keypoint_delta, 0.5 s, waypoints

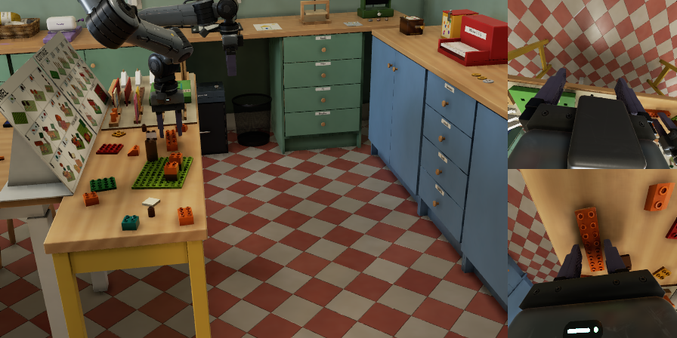R -273 592 1656, 0 100 0, -99 0 -17, 42. L -99 495 2015, 0 100 0, 9 0 -100, 94. Base. Camera 1389, -2 40 92, 100 4 0

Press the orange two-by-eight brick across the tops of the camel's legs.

R499519500480501497522501505 L500500500 B500500500
